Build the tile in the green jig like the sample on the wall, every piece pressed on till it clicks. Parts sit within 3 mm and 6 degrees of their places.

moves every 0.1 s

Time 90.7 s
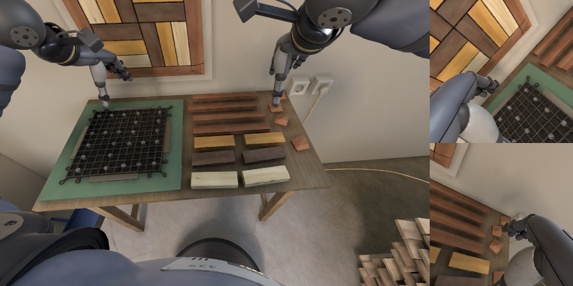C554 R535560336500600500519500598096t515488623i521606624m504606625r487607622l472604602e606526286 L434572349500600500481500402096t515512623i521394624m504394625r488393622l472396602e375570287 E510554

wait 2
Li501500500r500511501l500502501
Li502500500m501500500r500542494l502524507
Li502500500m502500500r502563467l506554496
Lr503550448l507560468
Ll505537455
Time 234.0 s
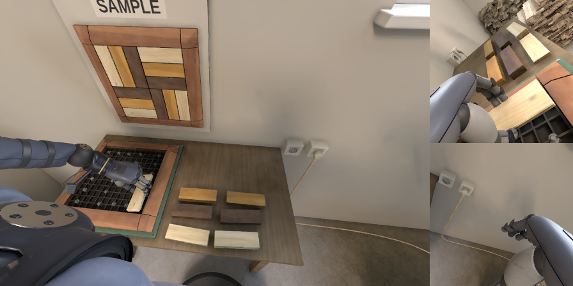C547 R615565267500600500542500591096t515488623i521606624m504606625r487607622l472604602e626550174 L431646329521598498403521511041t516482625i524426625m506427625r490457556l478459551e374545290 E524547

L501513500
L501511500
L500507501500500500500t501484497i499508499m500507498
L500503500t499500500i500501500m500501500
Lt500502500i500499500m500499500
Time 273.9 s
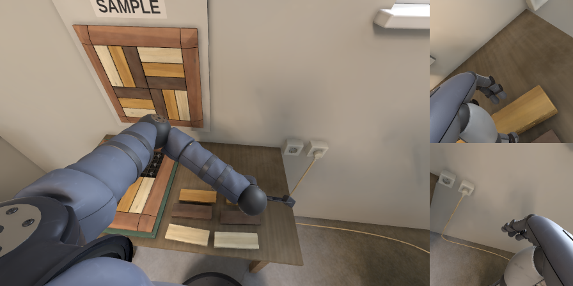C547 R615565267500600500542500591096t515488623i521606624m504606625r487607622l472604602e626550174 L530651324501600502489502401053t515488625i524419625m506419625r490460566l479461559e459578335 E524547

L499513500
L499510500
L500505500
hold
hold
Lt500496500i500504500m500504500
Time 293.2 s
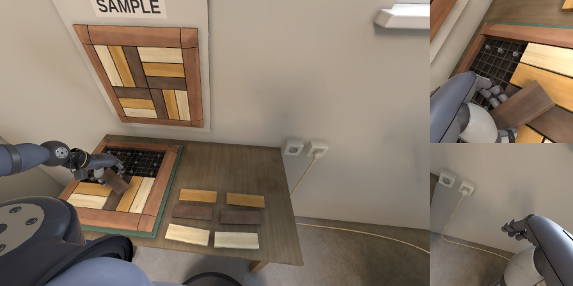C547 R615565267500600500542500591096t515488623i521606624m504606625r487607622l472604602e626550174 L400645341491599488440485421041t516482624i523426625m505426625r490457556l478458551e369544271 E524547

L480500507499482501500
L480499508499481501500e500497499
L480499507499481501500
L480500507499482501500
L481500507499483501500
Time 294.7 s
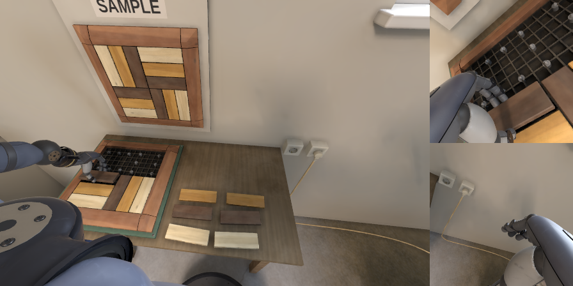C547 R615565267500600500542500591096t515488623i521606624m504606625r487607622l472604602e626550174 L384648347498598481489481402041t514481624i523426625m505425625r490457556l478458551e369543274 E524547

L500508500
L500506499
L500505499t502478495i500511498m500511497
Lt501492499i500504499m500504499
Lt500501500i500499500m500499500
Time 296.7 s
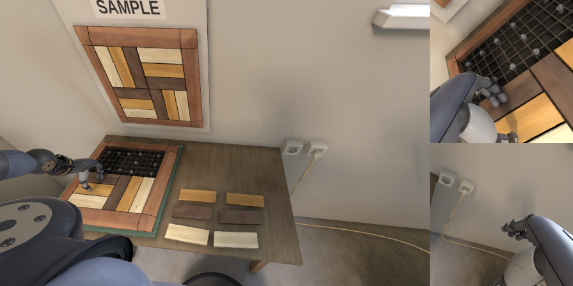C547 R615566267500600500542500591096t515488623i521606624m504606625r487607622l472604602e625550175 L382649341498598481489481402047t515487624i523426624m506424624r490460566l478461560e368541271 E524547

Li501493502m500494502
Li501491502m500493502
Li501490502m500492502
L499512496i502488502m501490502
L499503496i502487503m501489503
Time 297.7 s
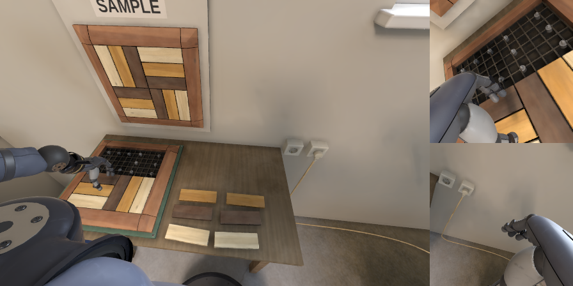C547 R615565267500600500542500591096t515488623i521606624m504606625r487607622l472604602e626550174 L397644339500598480499480402056t515487624i524416626m507416626r490460566l478461560e368541268 E524547

L554498502503489500500m500504499
L554500503503489500500
L554501502503489500500
L554500500503489500500
L555500497502491501500
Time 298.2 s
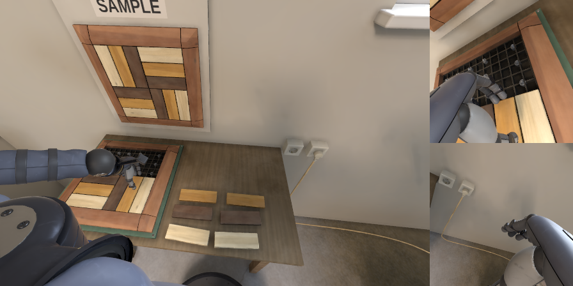C547 R615565267500600500542500591096t515488623i521606624m504606625r487607622l472604602e626550174 L427644339503599486518485403053t515487624i524419625m507419625r490460566l478461560e371550281 E524547

L554500494502493501500
L553500490503494500500
L553501487503495500500
L552501484502498501500e536518552
L551500481502500501500e543517551
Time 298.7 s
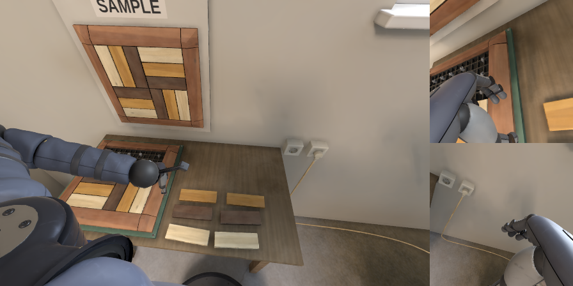C547 R615565267500600500542500591096t515488623i521606624m504606625r487607622l472604602e626550174 L455644332502600491525490404053t515487624i524419625m507419625r490460566l478461560e385559308 E524547

L550499478502501501500
L549500476502502500500
L548501473502504500500
L546500471502506501500e559526530
L545500469502507501500e562526524
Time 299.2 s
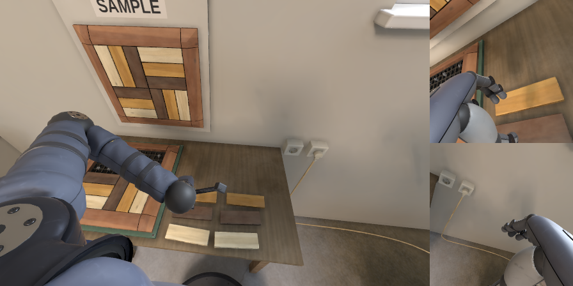C547 R615565267500600500542500591096t515488623i521606624m504606625r487607622l472604602e626550174 L481644318501600495519495402053t515487624i524419625m507419625r490460566l478461560e413571329 E524547

L545500468502507500500e563527517
L544500467502508500500e563527510
L543500466502508500500e564527503
L543500466502508500500e566522498
L543501467502508500500e573507498
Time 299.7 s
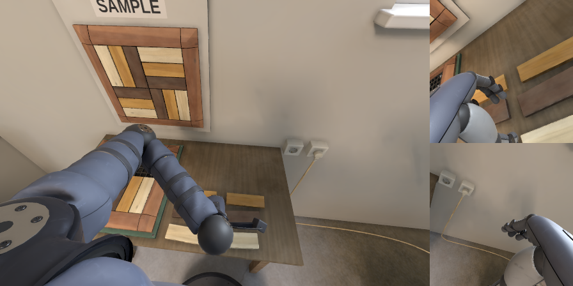C547 R615565267500600500542500591096t515488623i521606624m504606625r487607622l472604602e626550174 L504644300500600499505499400053t515487624i524419625m507419625r490460566l478461560e448585333 E524547

L540503469502508500500e573496495
L535506473502507500500e561496491
L524511481501505500500e538502489
L512514490e517506492
L504511496
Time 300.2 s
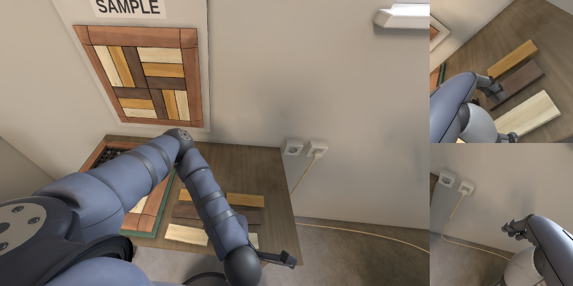C547 R615565267500600500542500591096t515488623i521606624m504606625r487607622l472604602e626550174 L517649290500600502496502400053t515487624i524419625m507419625r490460566l478461560e474585329 E524547

hold
hold
hold
L499509500500501500500
L498518500
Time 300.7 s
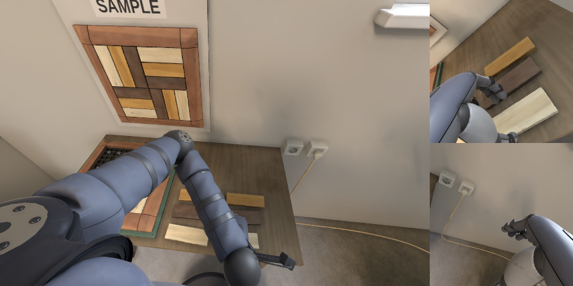C547 R615565267500600500542500591096t515488623i521606624m504606625r487607622l472604602e626550174 L517652289500600502495502400053t515487624i524419625m507419625r490460566l478461560e474587328 E524547

L498520500
L499515500
L500508500
hold
L500500500
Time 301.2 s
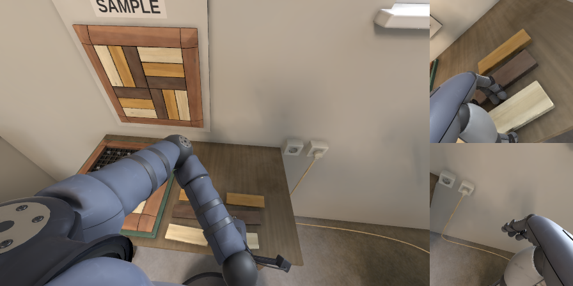C547 R615565267500600500542500591096t515488623i521606624m504606625r487607622l472604602e626550174 L517657289500600502495502400053t515487624i524419625m507419625r490460566l478461560e473590327 E524547

Lt500497500i500504500m500504500
Lt500489500i500512500m500512500
L500501500t500489500i500512500m500512500
Lt500497500i500501500m500503500
Lt501489498i499503499m499502499r500500499l501499499
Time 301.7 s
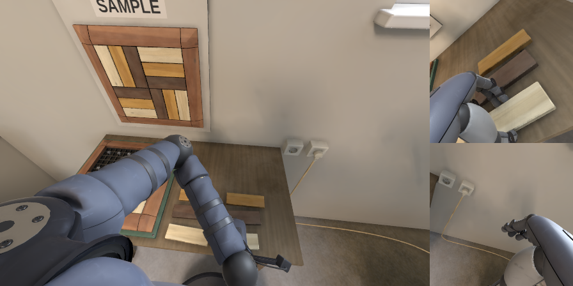C547 R615565267500600500542500591096t515488623i521606624m504606625r487607622l472604602e626550174 L517657289500600502495502400043t514484625i524425626m507426626r490460566l478461560e473590327 E524547

Lt502478495i499508498m499507497r500500497l501499497
L500499500t503470492i498514497m499513496
L499489500t503472493r500500497l501500497e503492503
L498478501t502471492i498517496m500515495r500500497
L494473506501497500500l500500498
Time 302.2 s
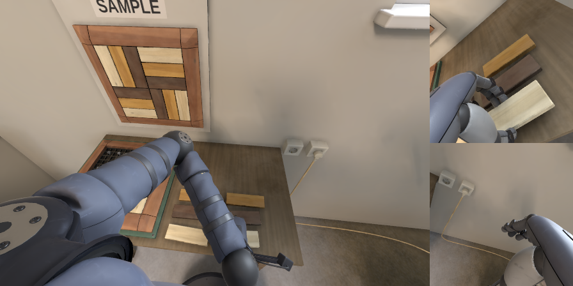C547 R615566267500600500542500591096t515488623i521606624m504606625r487607622l472604602e626550174 L517651290500600502496502400041t515481624i523426625m507426625r491460561l479461555e474587328 E524547

L488474512501494500500r500500497l500500498e490485510
L478482522501489500500e480482513
L469491530501484500500i499516497r500500497l500499498e467485514
L464497534501482500500e459489511
L464499535502482500500e456490509
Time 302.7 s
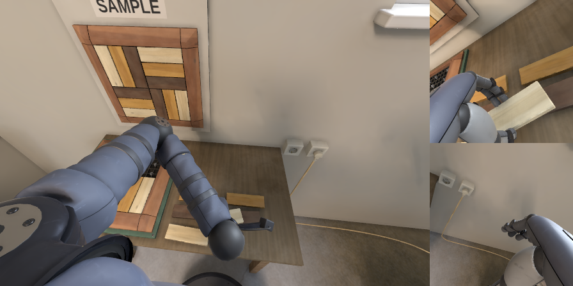C547 R615565267500600500542500591096t515488623i521606624m504606625r487607622l472604602e626550174 L502645304500600504521504402041t514482624i524426626m507426625r491460558l479460553e460580334 E524547

L464500535502482501500r499499499l500499498e455490506
L464500535501481501500e455488503
L464500535501481501500e456487500
L464500535502482501500t503471492r500499499e457487498
L463500534502482501500e458487496
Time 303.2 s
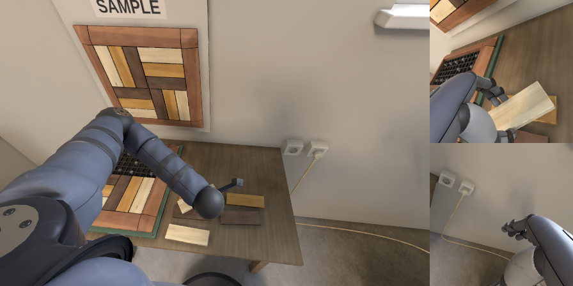C547 R615566267500600500542500591096t515488623i521606624m504606625r487607622l472604602e626550174 L483645323497600506553507415041t514482624i524426626m507426625r490458557l478459551e436573336 E524547

L462500534501482501500e460487493
L460499534501482501500r500498499e461488490
L458499533502483502500e463487489
L456500531502484502500e465486488
L455500530501484501500
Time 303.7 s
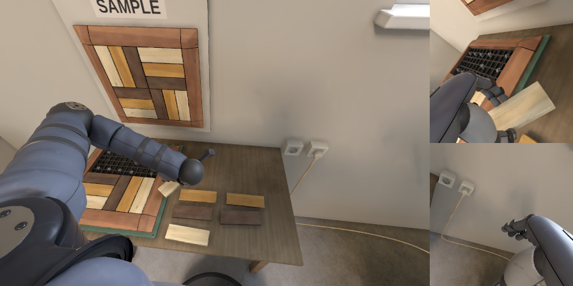C547 R615566267500600500542500591096t515488623i521606624m504606625r487607622l472604602e626550174 L461645341492600506577510436041t514482624i524426626m507426625r490457556l478459551e415566331 E524547

L454500528501485501500
L454499526501486502500
L453499525501487502500
L452500524501488502500e478490485
L451500522502488502500
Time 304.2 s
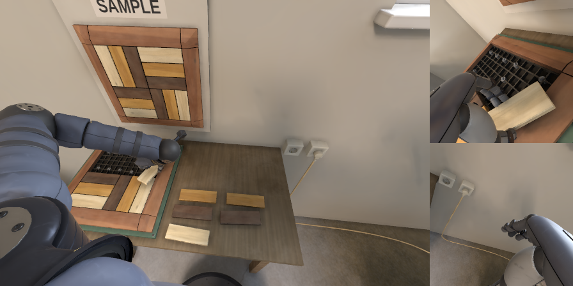C547 R615565267500600500542500591096t515488623i521606624m504606625r487607622l472604602e626550174 L435645355488599505590513458041t514482624i524426626m507426625r490457556l478459551e399561322 E524547

L450499520502489502500
L449499518501490502500
L449500517501491502500
L449500516501491502500
L449500515501492502500
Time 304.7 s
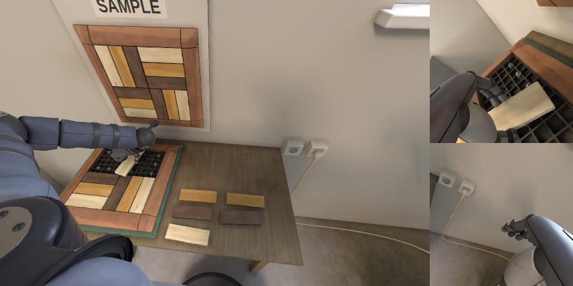C547 R615565267500600500542500591096t515488623i521606624m504606625r487607622l472604602e626550174 L407645365484599504595516475041t514482624i524426626m507426625r490457556l478459551e389559313 E524547

L449500513500493502500e490495489
L448499512500493503500e492495491
L448499511501493503500e494497493
L451500510501494502500
L461499508501496502500
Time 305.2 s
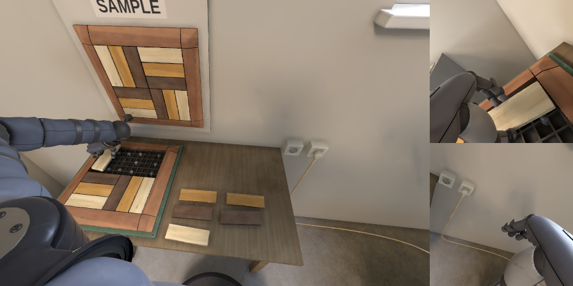C547 R615565267500600500542500591096t515488623i521606624m504606625r487607622l472604602e626550174 L380645371480598502597520487041t514482624i524426626m507426625r490457556l478459551e385557308 E524547

L474499505500497501500
L487499503
hold
L500500500501500501500t504471492
hold
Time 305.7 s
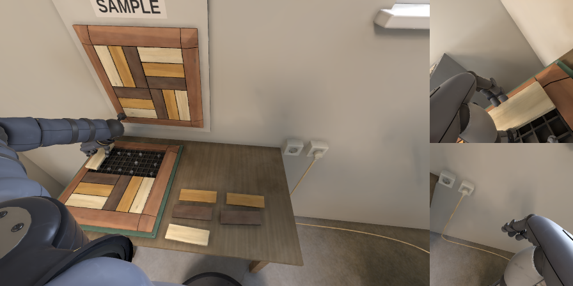C547 R615566267500600500542500591096t515488623i521606624m504606625r487607622l472604602e626550174 L375645373479598503597521489041t515482624i524426626m507426625r490457556l478459551e384557308 E524547

hold
L500504499501499500500
L500509498502499500500
L500510498502499500500
L500508499
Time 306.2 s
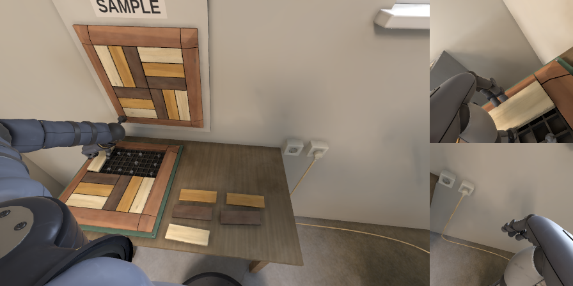C547 R615565267500600500542500591096t515488623i521606624m504606625r487607622l472604602e626550174 L375648372479598505597521491041t516482624i524426626m507426625r490457556l478459551e385558308 E524547

L501507500
L501506500t502477495i499512498m499511498
Lt501492499i499504499m500504499
Lt500501500i500499500m500499500
Lt500503500i500499500m500499499
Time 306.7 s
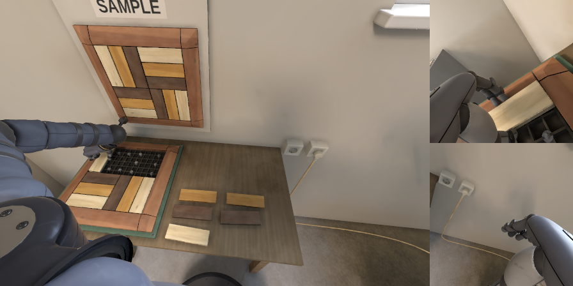C547 R615566267500600500542500591096t515488623i521606624m504606625r487607622l472604602e626550174 L375650372479598505597521491044t516483625i524424626m507424625r490457556l478459551e386559309 E524547

Lt500503500i500497500m500497500
Lt500504500i500496500m500496500
Lt500505500i500496500r500502504l500500503
Lr500501503l500501503
L499499500m499499500r500502507l501502506
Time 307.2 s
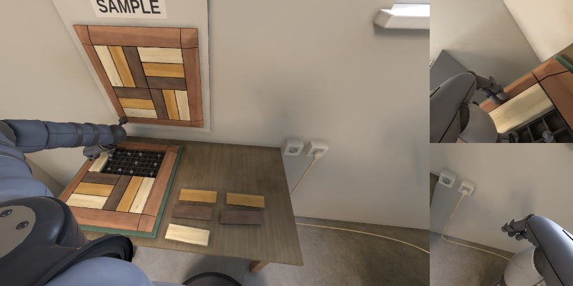C547 R615566267500600500542500591096t515488623i521606624m504606625r487607622l472604602e626550174 L375650372479598505597521491052t515487624i524420626m507420625r490458559l478459553e386559309 E524547

L496491500t499502500r500501504l500501504
L492483501499500500500t499500500r500500504l500500503
L482486502498500500500t500499500r500500502l500500502
L476495502498500500500t500498500r500500502
L482506502
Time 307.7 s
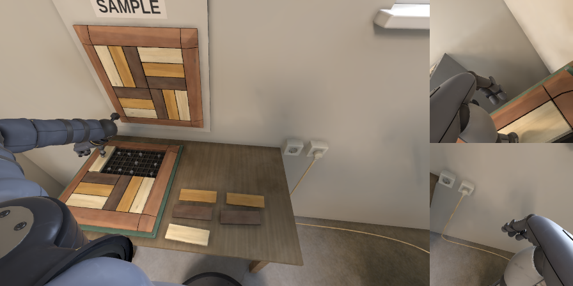C547 R615565267500600500542500591096t515488623i521606624m504606625r487607622l472604602e626550174 L367645373479598502597521490053t515487624i524420626m506419625r490459564l478460558e383557306 E524547

L493513501r500501501l500500501
L500516500r500501501
L500517499r500501501
L498517499
Lt501505501
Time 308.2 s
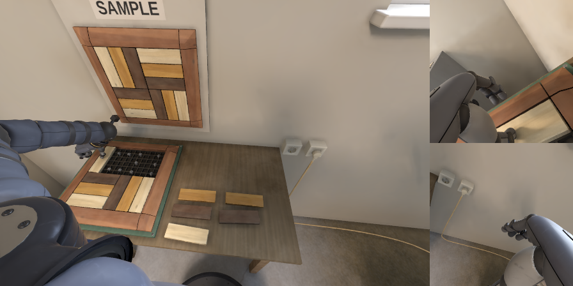C547 R615566267500600500542500591096t515488623i521606624m504606625r487607622l472604602e625550175 L366648374480598504598520490047t515482623i524420626m506419625r490460566l478460559e383558309 E524547

Lt501507502
L496516500498500502500t501508502
L496514500t502509502
L496505500t501510502
L498496500t501511501
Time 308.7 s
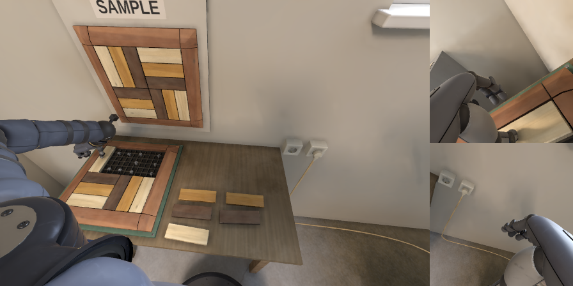C547 R615566267500600500542500591096t515488623i521606624m504606625r487607622l472604602e626550174 L366647373481598502598519490051t516485625i524420626m506419625r490460566l478460559e383558307 E524547

L511491496499505502500t500510501
L526489491500510501500t500507500
L539491485500514499500t499498500
L545496482500517498500t499494499
L546500482499518498500
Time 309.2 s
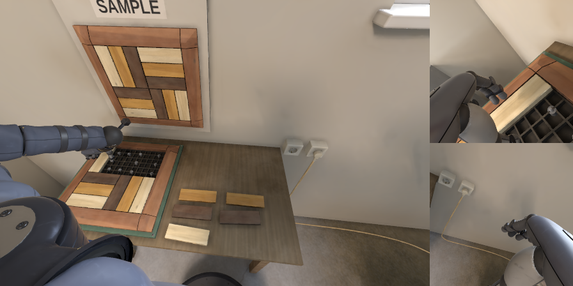C547 R615565267500600500542500591096t515488623i521606624m504606625r487607622l472604602e626550174 L384644367483598506593518468054t515489625i524420626m506419625r490460566l478460559e379556301 E524547

L545501484499518498500
L545501484499518498500
L546500482499518498500
L547500482499518498500
L546500483498517498500
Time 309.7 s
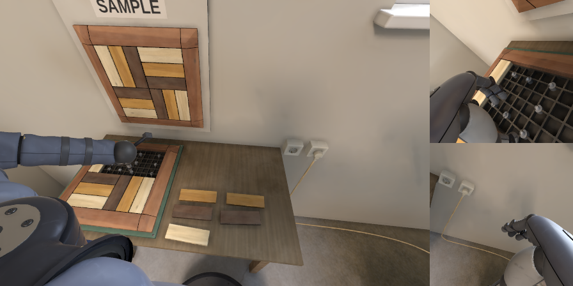C547 R615565267500600500542500591096t515488623i521606624m504606625r487607622l472604602e626550174 L409644357488599509577515439053t515488624i524420626m506419625r490460566l478460559e378556299 E524547

L546501483498517498500
L546501484498518498500e505501511
L545501483498518498500e508501513
L546499484498518498500e510504514
L546500482498518498500e512505516
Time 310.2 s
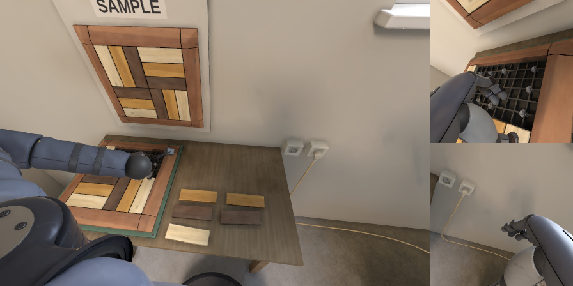C547 R615566267500600500542500591096t515488623i521606624m504606625r487607622l472604602e626550174 L434644348494599509553510416053t515488624i524420626m506419625r490460566l478460559e382557305 E524547

L546500483498518498500
L546500484498518499500
L546501484497518499500
L546500484498517499500
L546500483498518499500e525508523
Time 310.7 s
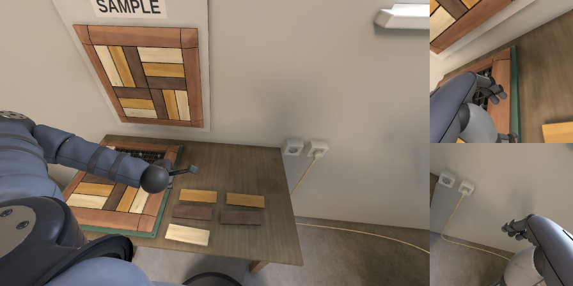C547 R615565267500600500542500591096t515488623i521606624m504606625r487607622l472604602e626550174 L459644338498600506523506403053t515488624i524420626m506419625r490460566l478460559e392561316 E524547

L546500483498518499500e529507524
L546500484497518499500e530506523
L543503484497516500500
L538507486498514500500
L526512491499510500500
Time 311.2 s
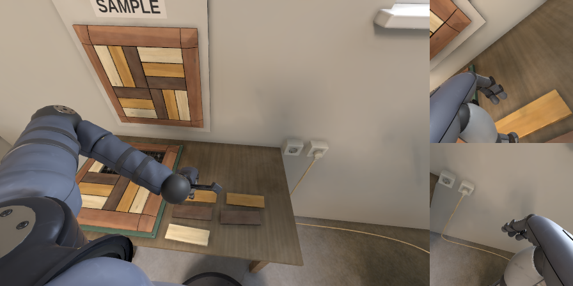C547 R615565267500600500542500591096t515488623i521606624m504606625r487607622l472604602e626550174 L481646330500600502494502400053t515488624i524420626m506419625r490460566l478460559e408566328 E524547

L514514495499506499500
L505510498
hold
hold
hold
